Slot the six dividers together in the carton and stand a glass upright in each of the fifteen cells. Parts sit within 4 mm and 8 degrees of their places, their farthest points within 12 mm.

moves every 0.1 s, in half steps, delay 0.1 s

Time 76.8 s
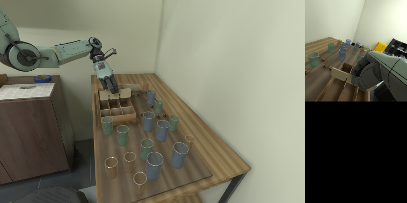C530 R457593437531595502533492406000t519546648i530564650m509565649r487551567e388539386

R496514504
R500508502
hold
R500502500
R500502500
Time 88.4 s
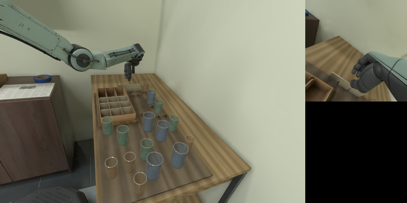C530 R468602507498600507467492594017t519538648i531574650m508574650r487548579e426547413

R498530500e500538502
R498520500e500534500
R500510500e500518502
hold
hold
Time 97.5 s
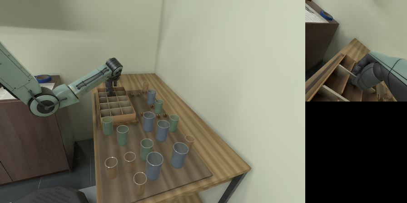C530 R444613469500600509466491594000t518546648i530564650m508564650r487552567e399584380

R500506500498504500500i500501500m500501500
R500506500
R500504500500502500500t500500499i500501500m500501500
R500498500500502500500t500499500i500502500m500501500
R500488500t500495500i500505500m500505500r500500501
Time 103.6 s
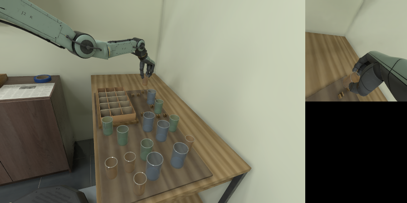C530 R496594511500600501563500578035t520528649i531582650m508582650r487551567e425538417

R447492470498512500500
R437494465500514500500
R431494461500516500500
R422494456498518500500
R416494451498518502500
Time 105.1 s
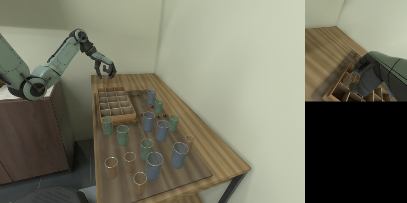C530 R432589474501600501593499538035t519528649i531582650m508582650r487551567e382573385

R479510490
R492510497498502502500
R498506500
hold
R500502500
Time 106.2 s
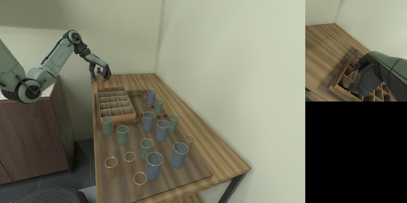C530 R429593472500600500594500535035t519528649i531582650m508582650r487551567e380574383

R500538500
R500548500
R500552500
R500544500
R500530500
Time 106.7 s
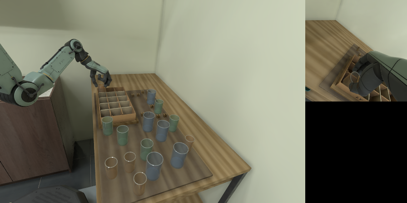C530 R429605472500600500594500535035t519528649i531582650m508582650r487551567e379575379

R500516500
R500508500
hold
hold
Rt501505499i500497499m500497499
R500502500500502500500t500499500i500499500m500499500
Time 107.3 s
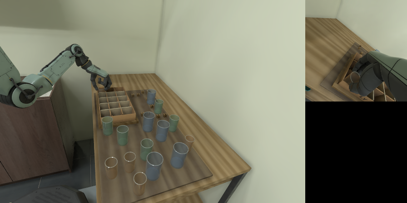C530 R429608472501600500594499535035t519528649i531582650m508582650r487551567e379575378

R500502500500504500500i500501500m500501500
hold
R500500500500502500500t500499500i500502500m500501500
R500498500500502500500m500502500
R500490500500502500500t500495500i500505500m500506500r500500501
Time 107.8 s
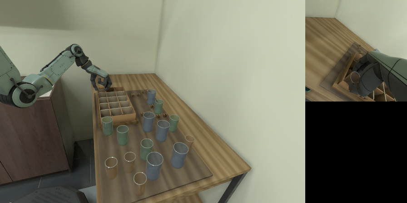C530 R429608472501600500595499533039t519525649i531584650m508584650r487551567e379575379

R500478500t500494500i500507500m500508500r500498506
R502458498t500496500i500506500r500497508
R507442491r500498508
R530444475r500500506
R555460457498502500500r500500504
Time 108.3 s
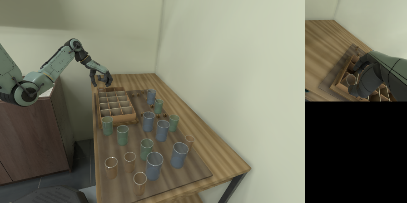C530 R430598471501600500595499532052t519520649i531591650m508592650r487548576e380575381

R574480442498504500500
R581494435
R585500433500502500500
R585502431500504500500
R583502431
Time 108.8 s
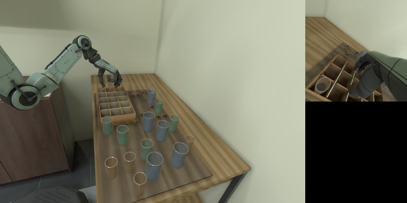C530 R451594454500600500595500530052t519520649i531591650m508592650r487548579e385576374

R585504433500502498500
R585504431500504498500
R585502431
R585502433
R585502433500504498500
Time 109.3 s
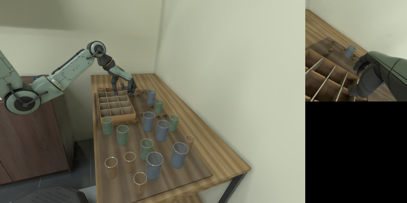C530 R475595435500600500596500528052t519520649i531591650m508592650r487548579e391575370

R585502433
R583502431
R583502431498504498500
R585502433
R585504433500504500500
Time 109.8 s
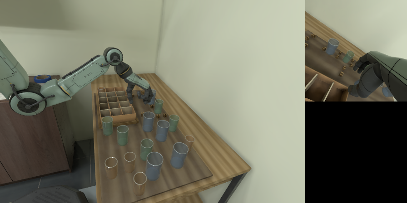C530 R498596417500600500597500525052t519520649i531591650m508592650r487548579e401573369

R585502433
R585502433500502498500
R585502431500504498500
R583502431
R583500433500504498500
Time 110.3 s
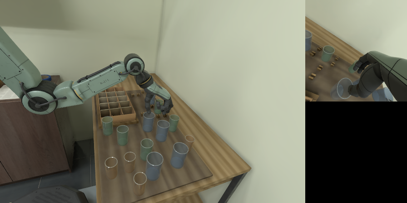C530 R521597398499600500598501522052t519520649i531591650m508592650r487548579e417567365

R585502433
R585502433
R581504435500504498500
R575506440
R562512451
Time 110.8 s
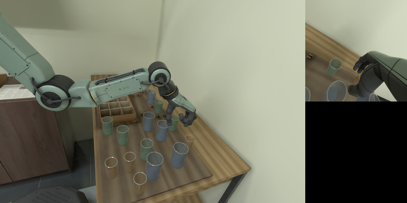C530 R544598379499600501598501519052t519520649i531591650m508592650r487548579e434557360

R549518462498502498500
R530522477
R515520489
R506514498
R500508502
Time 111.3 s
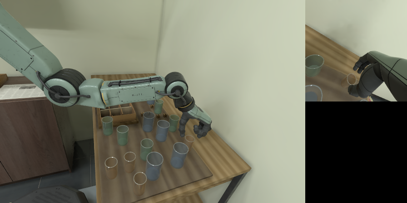C530 R554602371499600500598501519052t519520649i531591650m508592650r487548579e440553357

hold
hold
R500500502
hold
R500502500t500502500i500498500m500498500
R500514500t500505500i500495500m500495500
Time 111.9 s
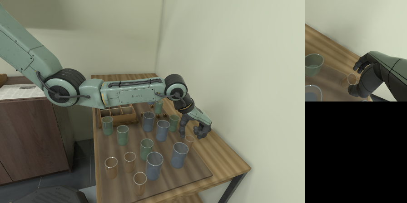C530 R554603371500600500598500519052t519520649i531591650m508592650r487548579e440553358

R500524500t500505500i500495500m500495500
R500526502t500505500i500495500m500495500
R500520502t500504500i500495500m500495500
R498510500t500504500i500495500m500495500
Rt500504500i500495500m500495500
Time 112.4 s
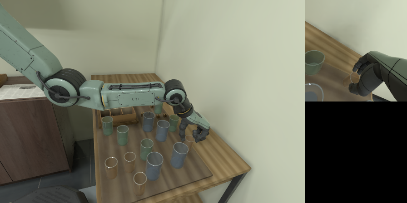C530 R554609372500600500598500519038t519527649i531583650m508584650r487548579e440553358

Rt500502500i500499500m500499500
Rt501506499i499498499m500498499r500500498
Rt501510498i499497499m500497498r500500496
R500500500t501510498i499496499m500496498
R500490500t501511498i499494499m500494499r500500496
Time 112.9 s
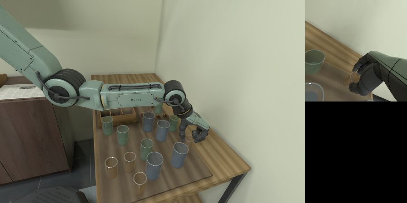C530 R554609371500600500598500519035t520528649i531583650m508583650r487548576e439553358

R500476500m500494499r500500497
R500454500r500500497
R500434500r500501497
R500424500
R496424502t500510498r500501497
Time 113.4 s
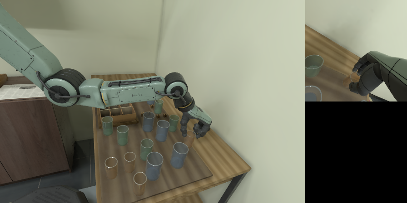C530 R554598371500600500598500519035t520528649i531582650m508583650r487549571e440552358

R483430513
R464438527500498500500r500501498
R439460543
R420484557500496502500r500502499
R411498563
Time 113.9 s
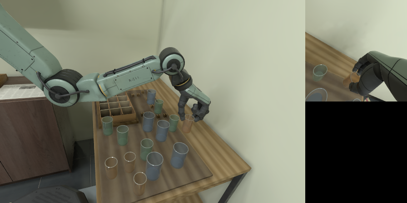C530 R544582379501600500598499520035t519528649i531582650m508583650r487550568e434558361

R409502566500496502500
R407504566500496502500
R407504566500496502500
R407504566500496502500
R407502566500496502500
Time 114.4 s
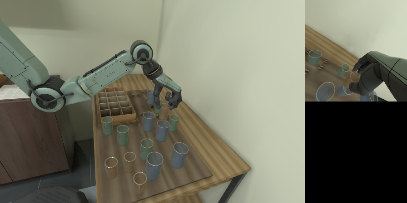C530 R520582396501600500597499523035t519528649i531582650m508583650r487552568e416568367

R409502566500496502500
R409504566500494502500
R407504566
R407504566500496502500
R409504566500496502500
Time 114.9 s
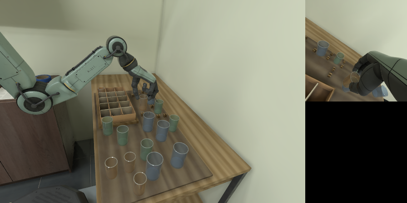C530 R494583414501600500596499526035t519528649i531582650m508583650r487552568e400573370

R409504566500496502500
R409502566500496502500
R409502566500494502500
R409502566
R409502564502496502500
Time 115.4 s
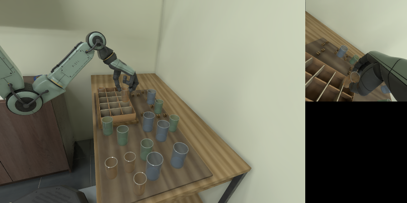C530 R470583432501600500595499530035t519528649i531582650m508583650r487552568e389576371

R409502564502496502500
R411502563500496502500
R413504563500496502500
R417508561500496502500
R432516550500496502500
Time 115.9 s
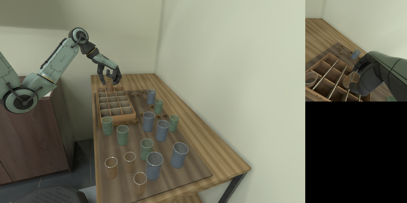C530 R445584449501600500594499533035t519528649i531582650m508583650r487552568e382576373

R449522538
R468524523500498502500
R483522511
R494516504
R500510500
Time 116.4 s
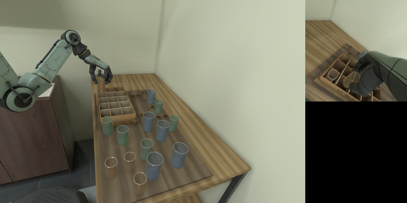C530 R434590456500600499594500535035t519528649i531582650m508583650r487552568e380576373

R500504500
R500502500
hold
hold
hold
R500508498
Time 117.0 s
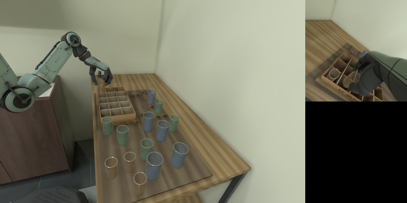C530 R434591456500600500594500535035t519528649i531582650m508583650r487552568e380576373

R500520498
R500530500
R502536500
R500546500
R500552500
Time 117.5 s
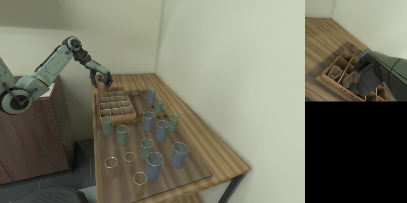C530 R435599456500600500594500535035t519528649i531582650m508583650r487552568e378577369

R500546500
R500530500
R500516500
R500508500
R500502500
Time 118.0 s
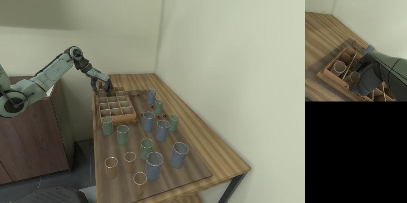C530 R435608456500600500594500535035t519528649i530582650m508583650r487552568e377577366

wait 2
R500502500t500505499i500497499m500497499
R500502500500502500500t500501500i500499500m500499500
Rt500499500i500501500m500501500
R500502500500504500500
Rt500499500i500501500m500501500
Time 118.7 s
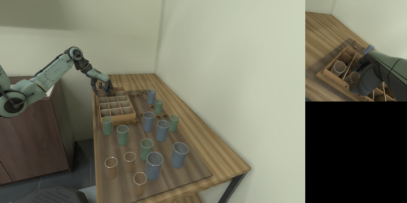C530 R435608456500600500594500534037t519526649i531583650m508583650r487552568e377577366

R500500500500502500500t500499500i500502500m500502500
R500490500t500495500i500507500m500506500r500500501
R500476500t500493500i500509500m500510500r500498505
R502456498500502500500t501496500i500506500m500507500r500497508
R505442490500504500500m500502500r500497508
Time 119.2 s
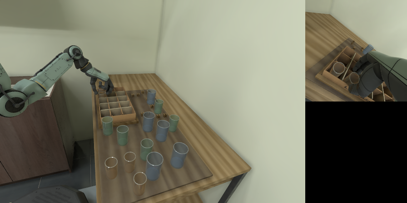C530 R435604456500600500595500532051t519521649i531591650m508592650r487550571e378577368

R517446464500510500500r500499506
R533460437500516500500
R543482416500522500500r500500502
R549498406500526500500
R548506402498526500500
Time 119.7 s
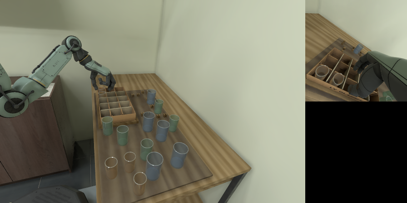C530 R442594441500600501598500518052t520521649i531592650m508592650r487548579e377578363

R548506402498526500500
R550506402498526500500
R550508400498528500500
R550506400498528498500
R550506402498526498500
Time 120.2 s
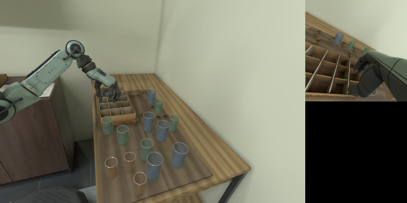C530 R456596414499600501600501493052t520521649i531592650m508592650r487548579e373578355

R550508402498526498500
R550508402498528498500
R550506402498528498500
R552506401498526498500
R552508401498526498500
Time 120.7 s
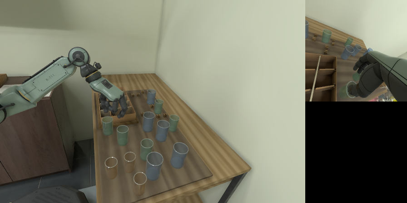C530 R469597387500600501595501469052t520521649i531592650m508592650r487548579e372578355

R550508402498528498500
R550506402498528498500
R552506401498526500500
R550508404498526500500
R549508408498524498500
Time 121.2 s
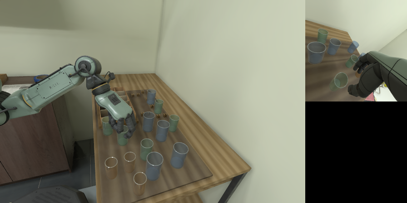C530 R483599360499600501584501446052t520521649i531592650m508592650r487548579e380578356

R540508423498520498500
R531510439498518498500
R523512458498512498500
R514514473498508498500
R507510487
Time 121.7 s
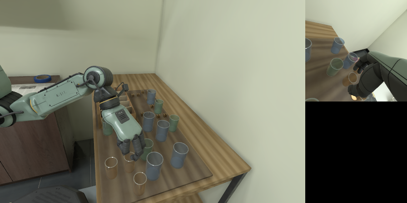C530 R492602343500600501575501434052t520521649i531592650m508592650r487548579e387577356

R504506496
R502502500498500500500
hold
hold
R500514500t500504500i500496500m500496500
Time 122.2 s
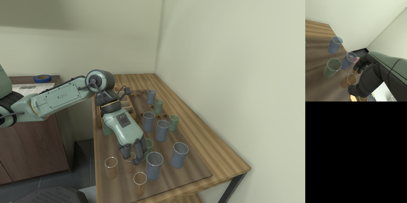C530 R493603342500600500574500433052t520521649i531592650m508592650r487548579e387577356

R500526500t500505500i500495500m500494500
R500528500t500505500i500495500
R500520500t500504500i500495500m500494500
R498510500t500504500i500495500m500494500
Rt500504500i500495500m500494500
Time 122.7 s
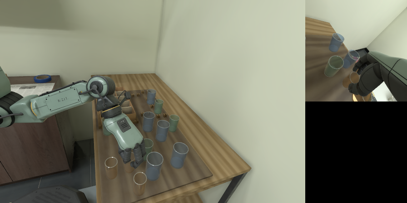C530 R493609342500600500574500433039t520526649i531585650m508584650r487548579e385577355

Rt500501500i500499500m500499500
Rt500506499i500498500m500498499r500500499
Rt500510498i499497499m500497498r500500496
Rt500511498i499495499m500496498
R500492500t500512498i499493499m500494498r500500496
R500478500r500500497
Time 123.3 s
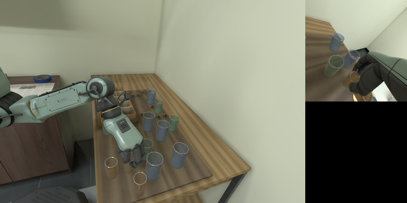C530 R492609342500600500574500433036t520528649i531583650m508582650r487548576e385577355

R500456500t501511498r500500497
R500438502r500501497
R500428504
R495428510500496500500r500501497
R481440534500488500500
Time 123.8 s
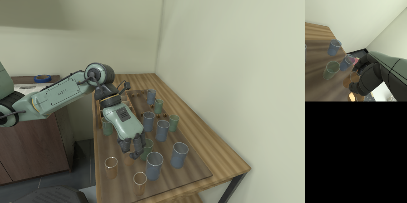C530 R492594343500600500574500433035t520528649i531583651m508582650r487549571e391577356

R467454561500480502500r500501497
R456474582500476502500
R451488592500472500500
R450498596500470500500r499502499
R450500596502468502500
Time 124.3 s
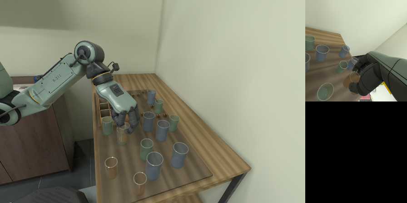C530 R482585362501600499587499450035t520528649i531583651m508582650r487551568e383578358

R450500596502468502500
R450498598502468502500
R448498599502470502500
R448500599502470502500
R450498598502468502500
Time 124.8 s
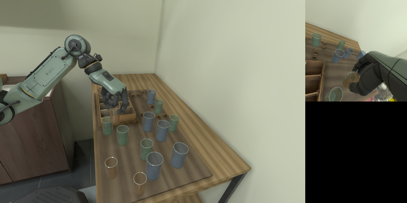C530 R468585388500600499597499477035t520528649i531583651m508582650r486552567e376578357

R450498596502468502500
R448498597502470502500
R448498599502470502500
R450498598502468502500
R450500598502468502500
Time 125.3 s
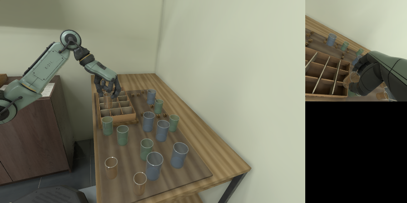C530 R454584415500600499600500506035t520528649i531583651m508582650r486552567e377578359

R451504594502470500500
R455508588502472500500
R462516573502476502500
R470524557502482502500
R483528534502490502500
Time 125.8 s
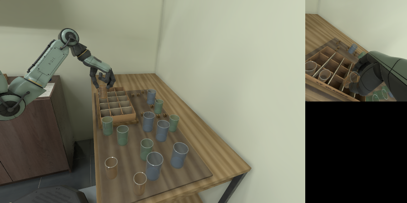C530 R442586437500600499595500530035t520528649i531583651m508582650r486552567e378578364

R493524515502496502500
R498516506
R498510502
hold
R500502500
